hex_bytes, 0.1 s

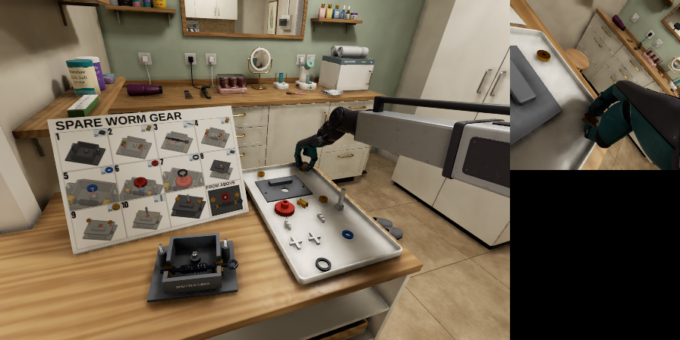R 195 433 804, 0 100 0, -62 0 78, 24, tips 15 28 122, 24 67 123, 6 67 122, -8 31 78, -18 32 70. Base. Camera 1297, 2 50 87, 100 -4 0

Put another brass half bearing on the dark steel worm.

800800800800800800BD080080080080080080080D801803800800800800800800800800800
